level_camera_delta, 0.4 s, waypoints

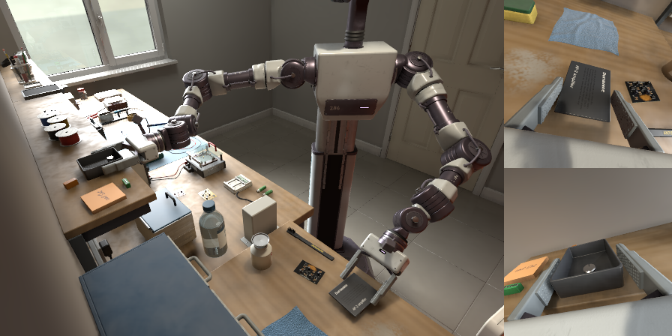R -426 397 686, -77 0 -63, -63 0 77, 96. L 244 704 493, -66 57 -48, -59 0 81, 85. Camera 775, -3 54 84, 100 5 0

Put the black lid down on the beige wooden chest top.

R503450497500500500496 L500518500500500500490
